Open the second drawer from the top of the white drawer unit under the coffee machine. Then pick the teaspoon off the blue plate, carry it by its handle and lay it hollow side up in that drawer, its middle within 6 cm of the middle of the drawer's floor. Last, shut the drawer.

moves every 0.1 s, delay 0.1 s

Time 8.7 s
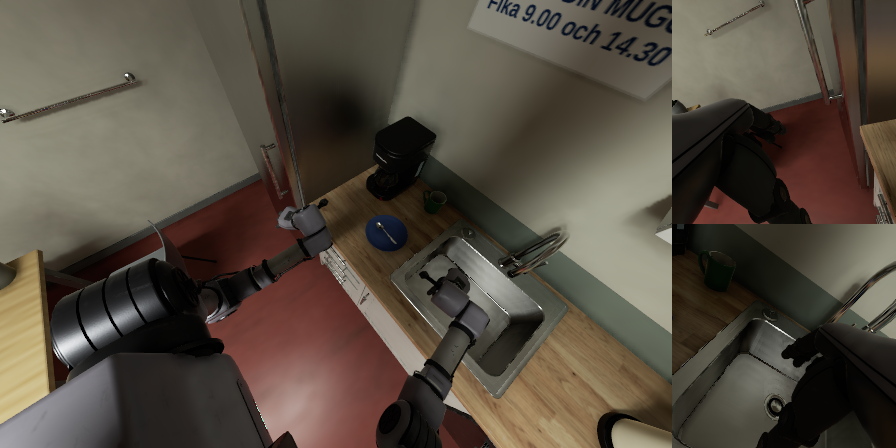C560 R590699302501599510581493558096t515488623i526605624m505606625r484606622l460602603e528638213 L461680352509598515585500447096t515512623i526395624m505394625r484394622l460398603e419650277

hold
B498502497
B491506489
B482512477
B473519464
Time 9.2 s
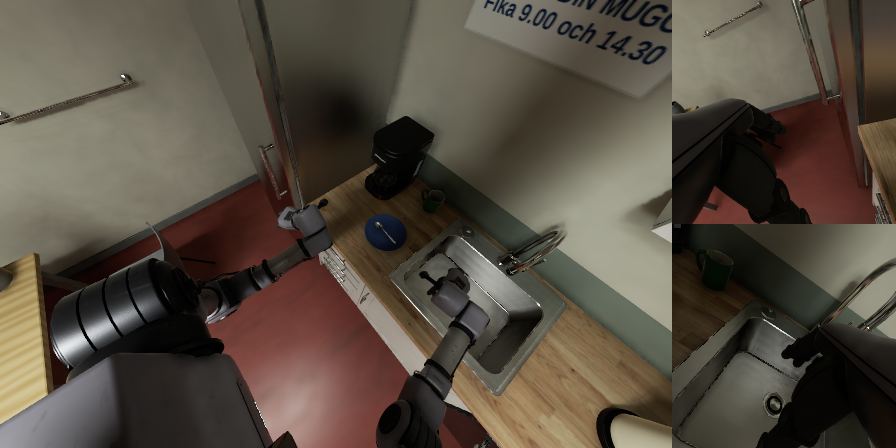C560 R590699302502599510581493558096t515488623i526605624m505606625r484606622l460602603e529638214 L461680352509598515585500447096t515512623i526395624m505394625r484394622l460398603e419650277

B465526453
B458531444
B452535437
B448539431
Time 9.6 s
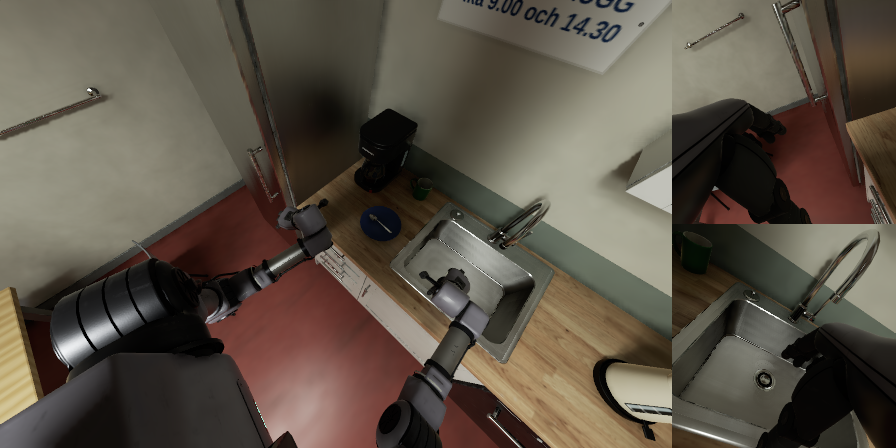C560 R590699302501599510581493558096t515488623i526605624m505606625r484606622l460602603e531638215 L461680352509598515585500447096t515512623i526395624m505394625r484394622l460398603e421650277

B445543425
B444543424
B444543424
B445542426
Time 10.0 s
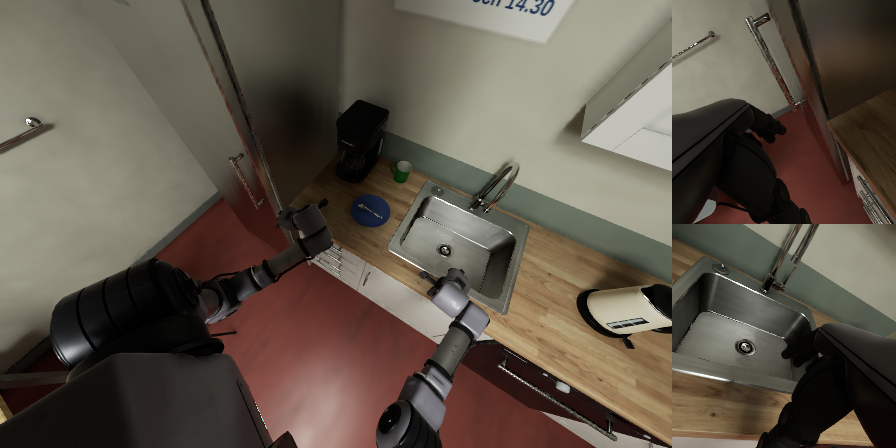C560 R590699302501599510581493558096t515488623i526605624m505606625r484606622l460602603e532638215 L461680352509598515585500447096t515512623i526395624m505394625r484394622l460398603e421650276

B448540430
B452536435
B457532443
B465525453
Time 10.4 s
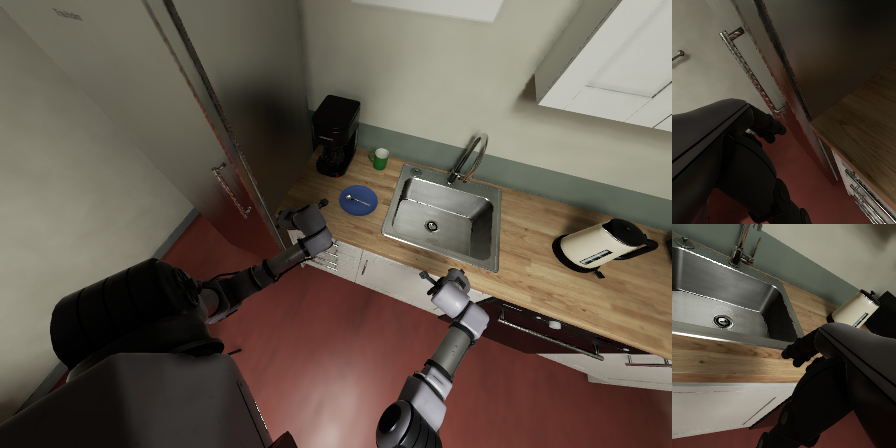C560 R589699302501599510581493558096t515488623i526605624m505606625r484606622l460602603e531638214 L461680352509598515585500447096t515512623i526395624m505394625r484394622l460398603e421650277

B473520463
B481513474
B490507487
hold
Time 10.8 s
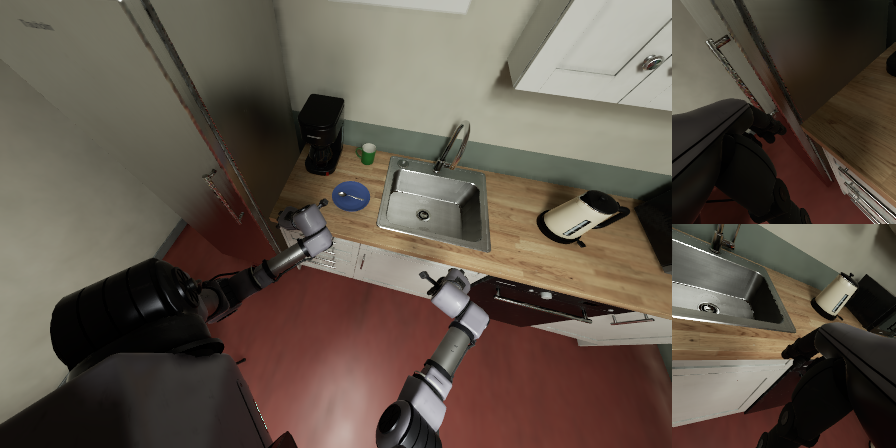C560 R589699302501599510581493558096t515488623i526605624m505606625r484606622l460602603e528638213 L461680352509598515585500447096t515512623i526395624m505394625r484394622l460398603e419650277

hold
hold
hold
hold
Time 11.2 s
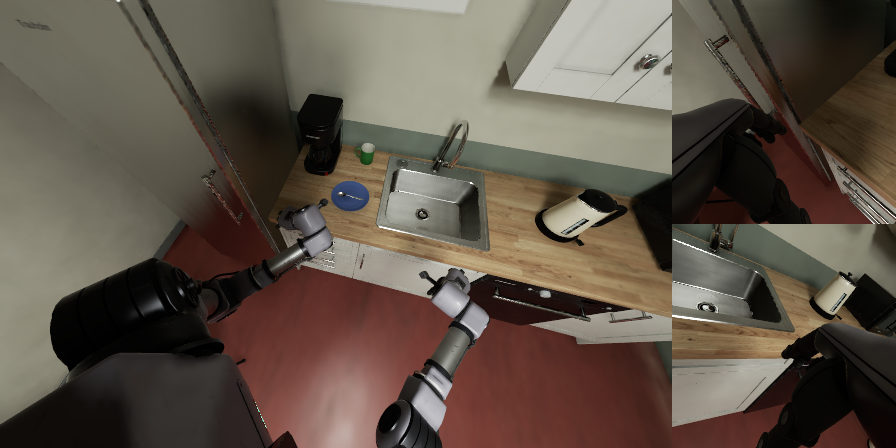C560 R590699302502599510581493558096t515488623i526605624m505606625r484606622l460602603e528638213 L461680352509598515585500447096t515512623i526395624m505394625r484394622l460398603e419650277

hold
L501502500502503501500t500497501i500503501m500504500r500504500l501503501
L501504500504506503500t500493501i499507501m500507500r501507500l501505503
L502507500506510505500t500490501i499510501m500510500r501510500l501507503
L503509501508514506500t500489500i499510500m500510500r501510500l501506503
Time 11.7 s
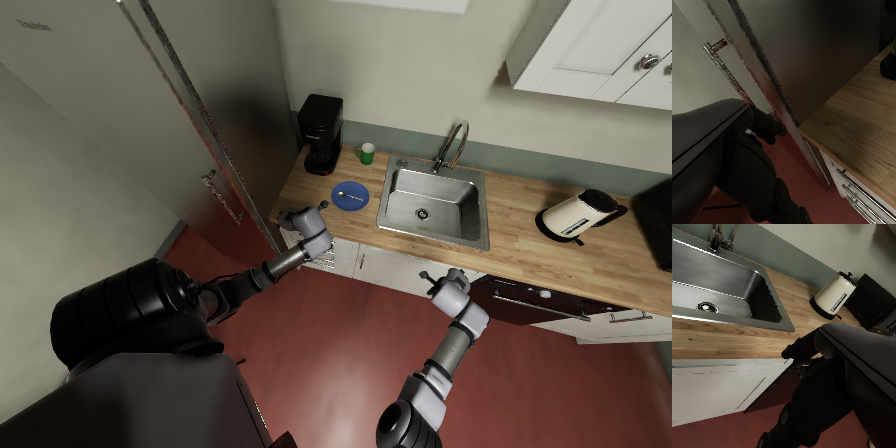C560 R590699302501599510581493558096t515488623i526605624m505606625r484606622l460602603e528638213 L461681352508598518582504443092t515507624i525401626m505399625r484399622l461402605e419651274

L503511501509516506500t500490500i499509500m500511500r501511500l501505502
L502511501509516506500t500490500i499510500m500511500r501510500l501506502
L502511501510516506500t500490500i499510500m500511500r501511500l502508502
L503511501510516506500t500489500i499510500m500511500r501510500l502509501
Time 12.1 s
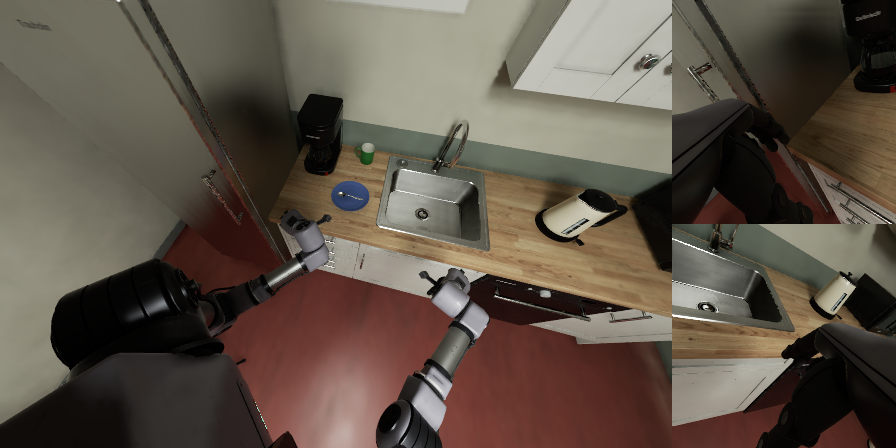C560 R590699302501599510581493558096t515488623i526605624m505606625r484606622l460602603e528638213 L462685354504596528566519428066t515494624i524413626m505413625r486413622l463410608e416651265

L503511500510516506500t500489500i499510500m500511500r501511500l502510501
L503511501510516506500t500490500i499506500m500505500r500505500l502509500
L502511501510516506500t500498500i500505500m500505500r500505500l501505500
L502511501510516506500t500498500i500504500m500504500r500504500l501504500
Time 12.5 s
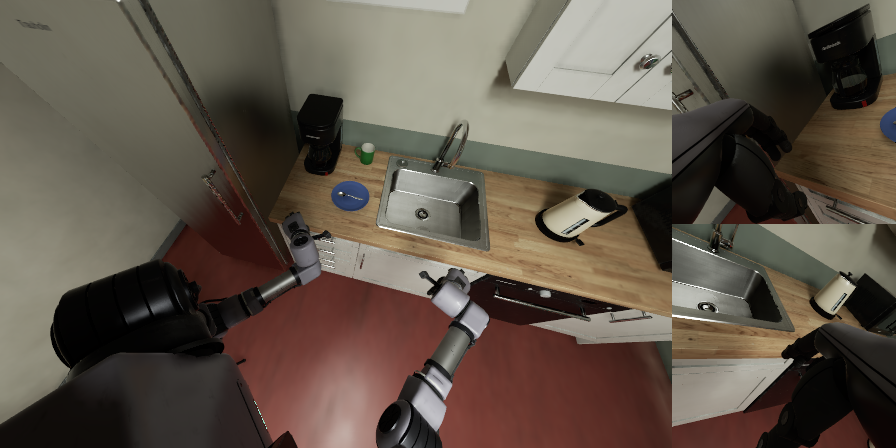C560 R590699302501599510581493558096t515488623i526605624m505606625r484606622l460602603e528638213 L463688354503592539549533419044t515482624i523424626m505424625r487424622l465421609e413651261

L502510501510516506500m500501500l501504500
L502511501510517506500t500490499i500506499m500502500
L501511502509517506500t500498500i500501500m500501500
L501511502509517506500i500499500m500501500
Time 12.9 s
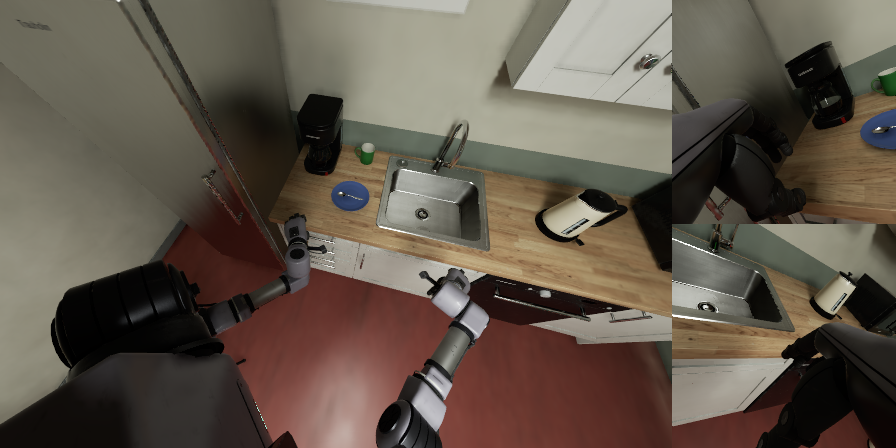C560 R590699302501599510581493558096t515488623i526605624m505606625r484606622l460602603e528638213 L465693355505585552523550416033t515476624i523430625m505427625r487427622l466427609e405648259

L502511502510516506500
L502511501510516506500
L501511502509516506500
L501510502508516505500
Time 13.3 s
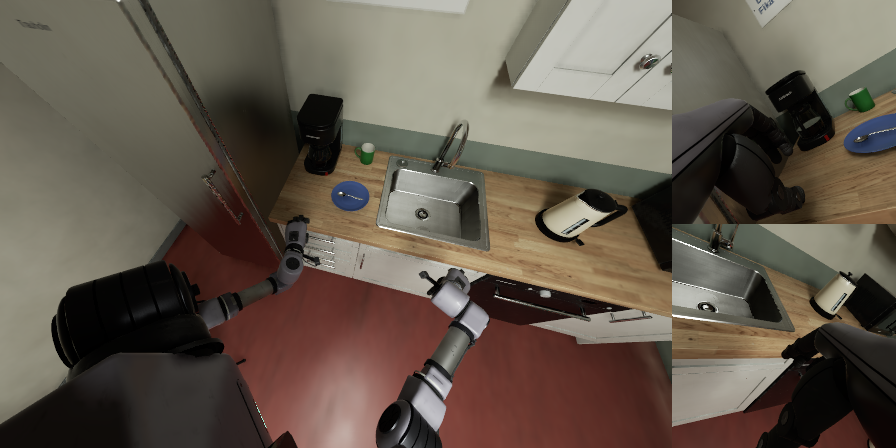C560 R590699302501599510581493558096t515488623i526605624m505606625r484606622l460602603e528638213 L466697356510578562499562422036t515479624i523428626m505428625r487428622l466427609e399645262

L501508502507513504500
L501506501505509503500
hold
hold
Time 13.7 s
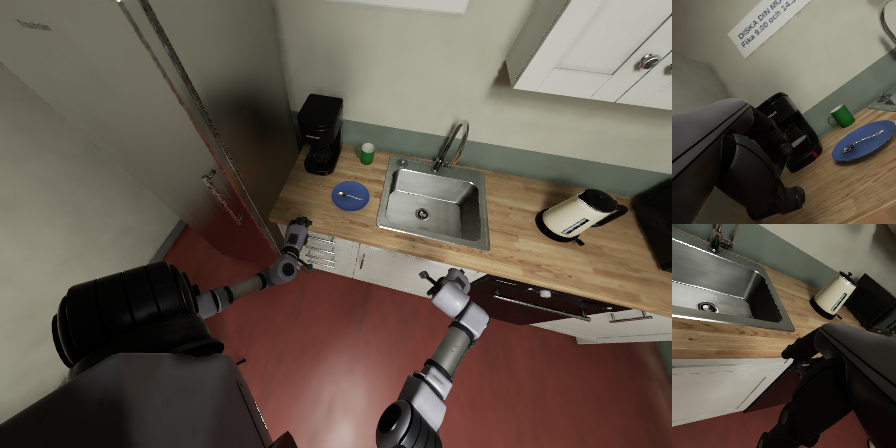C560 R590699302501599510581493558096t515488623i526605624m505606625r484606622l460602603e528638213 L466700357516573566482568429036t515479624i523428626m505428625r487428622l466427609e397644266

hold
hold
hold
R500502500 L500502500
R500505500e500505500 L500505500e499505501
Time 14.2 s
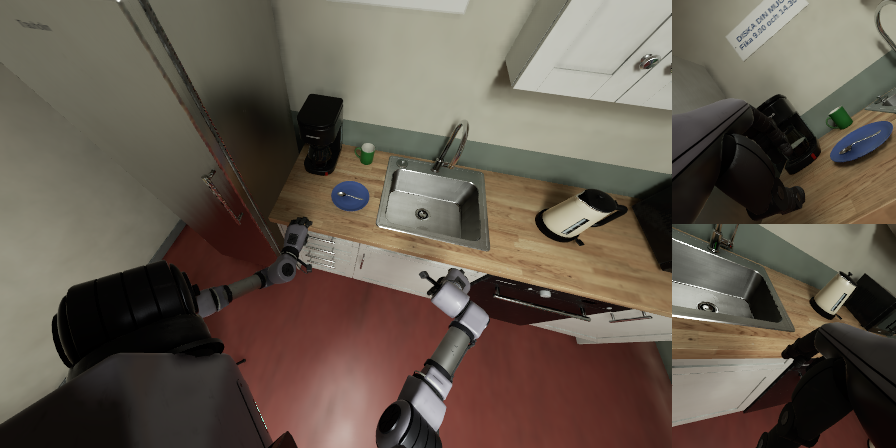C560 R590699302501599510581493558096t515488623i526605624m505606625r484606622l460602603e528638213 L466701357516573566483568429036t515479624i523428626m505428625r487428622l466427609e397644266

R500509500e500510500 L500509500e499510501
R500513500e499515500 L500513500e499514501
R500516500e500517500 L500516500e499516501
R500520500e500520500 L500520500e500520501
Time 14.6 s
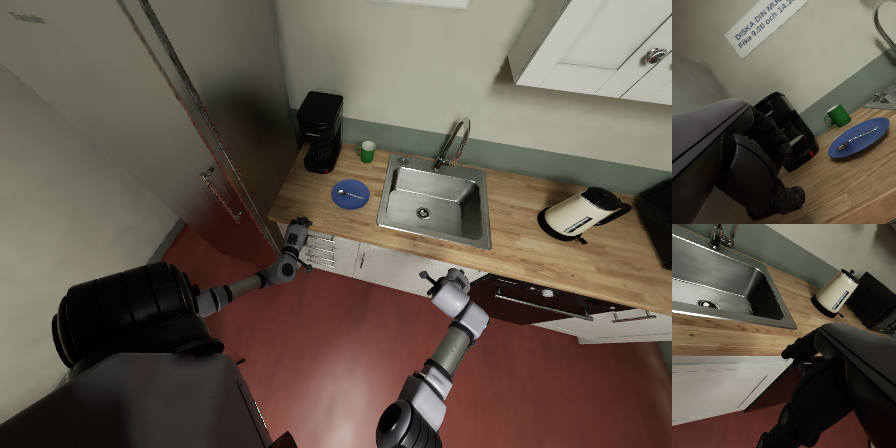C560 R590699302501599510581493558096t515488623i526605624m505606625r484606622l460602603e528638213 L466701357516573566483568429036t515479624i523428626m505428625r487428622l466427609e397644266

R500524500e501521500 L500524500e501522501
R500527500e502521500 L500527500e502523501
R500525500e501521500 L500526500e501522501
R500523500e501521500 L500524500e500522501
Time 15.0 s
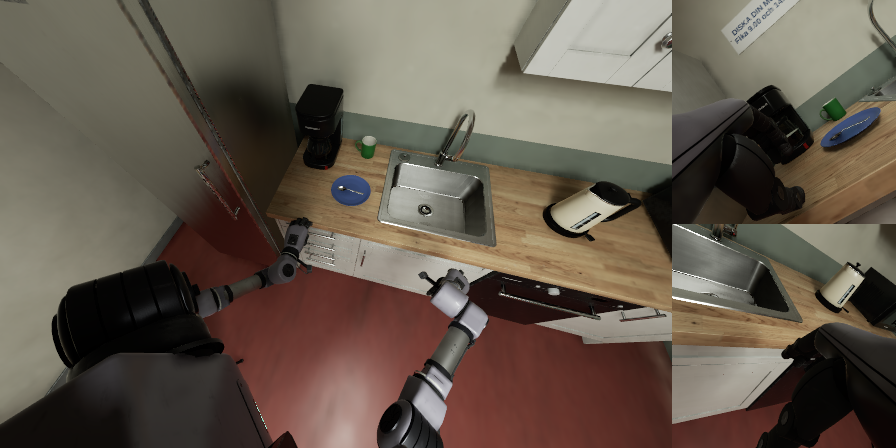C560 R590701302502599510581493558096t515488623i526605624m505606625r484606622l460602603e529638213 L466702357516573566483568429036t515479624i523428626m505428625r487428622l466427609e397644266

R500522500e500522500 L500522500e499522501
R500521500e500522500 L500520500e499521500
R500522500e500522500 L500521500e499521500
R500523500e500522500 L500522500e499522501
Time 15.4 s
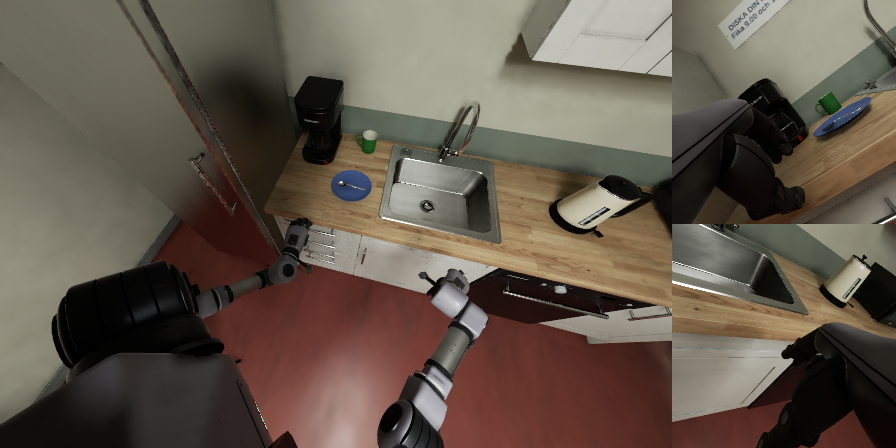C560 R590701302501599510581493558096t515488623i526605624m505606625r484606622l460602603e529638213 L466702357516573566483568429036t515479624i523428626m505428625r487428622l466427609e397644266

R500523500e500523500 L500523500e500522501
R500521500e499522500 L500522500e499521500
R500522500e500522500 L500522500e500521501
R500522500e500523500 L500522500e499522500
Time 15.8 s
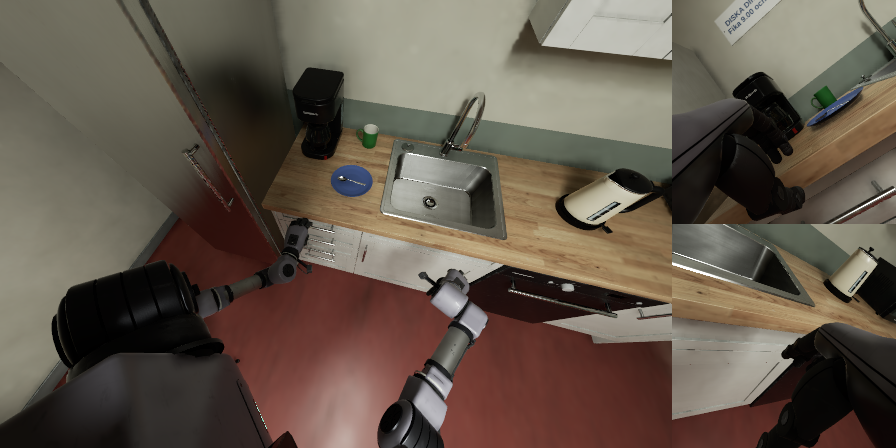C560 R590701302502599510581493558096t515488623i526605624m505606625r484606622l460602603e529636213 L466702357516573566483568429036t515479624i523428626m505428625r487428622l466427609e397643266

R500522500e500523500 L500523500e499522500
R500522500e499523500 L500522500e499522500
R499524500e500523500 L500523500e500522501
R500522500e500522500 L500522500e499522500
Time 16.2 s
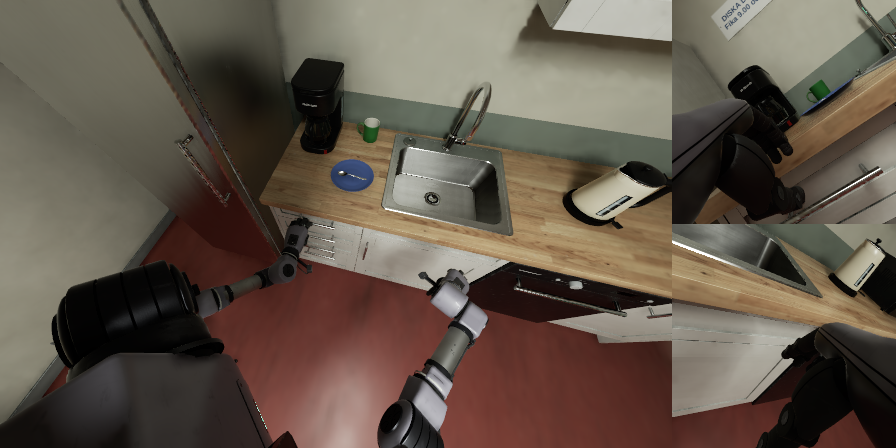C560 R590701302501599510581493558096t515488623i526605624m505606625r484606622l460602603e529636213 L466702357516573566483568429036t515479624i523428626m505428625r487428622l466427609e397643266

R500522500e500522500 L500522500e499522500
R500521500e500522500 L500522500e499521500
R500522500e500522500 L500522500e499521500
R500521500e499523500 L500521500e499522500
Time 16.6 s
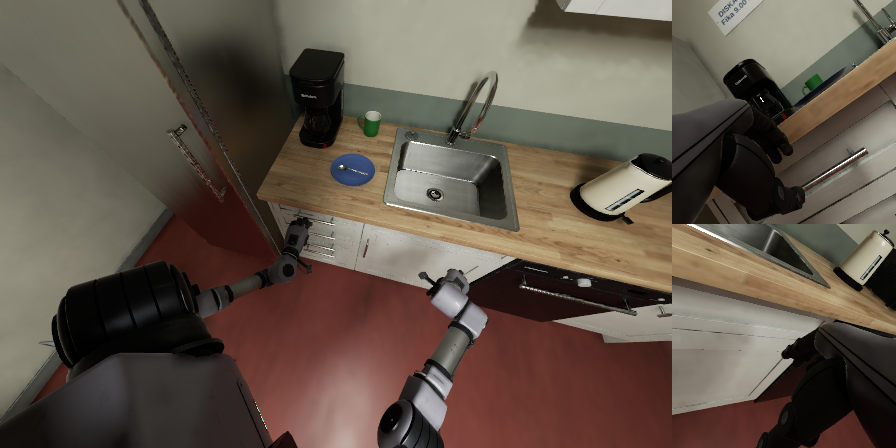C560 R590701302501599510581493558096t515488623i526605624m505606625r484606622l460602603e529638213 L466702357516573566483568429036t515479624i523428626m505428625r487428622l466427609e398644266

R500522500e500523500 L500521500e499522500
R500522500e500522500 L500523500e500522501
R500522500e500522500 L500522500e500522500
R500521500e500522500 L500521500e499521500
